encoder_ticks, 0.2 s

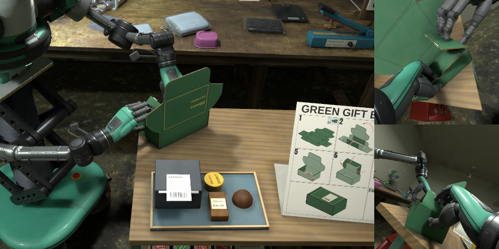R joints 19 15 -11 98 108 -49 -80, 538 -22 896, 41 79 -46, 21 40 89, 49, tips 15 14 124, 21 79 125, 4 78 125, -12 79 122, -27 82 110. L joints 50 31 -34 101 49 -81 1, 558 110 859, -3 3 -100, -78 62 5, 0, tips 16 -40 123, 21 -53 126, 5 -51 124, -12 -48 121, -28 -49 109. Torso joints 203. Base. Camera 976 -828 1639, -27 72 -64, 92 39 6
2262,2213,1924,3163,3271,1493,1133,49,15,14,124,21,79,125,4,78,125,-12,79,122,-27,82,110,2615,2399,1658,3198,2604,1126,2055,0,16,-40,123,21,-53,126,5,-51,124,-12,-48,121,-28,-49,109,203,0,0,2048

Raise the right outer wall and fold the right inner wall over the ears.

2313,2279,1860,3193,3158,1537,1292,51,15,14,124,21,79,125,4,80,126,-12,80,122,-27,82,110,2607,2397,1652,3187,2602,1133,2050,0,20,-73,105,19,-32,115,5,-45,121,-12,-45,119,-28,-49,109,203,0,0,2048
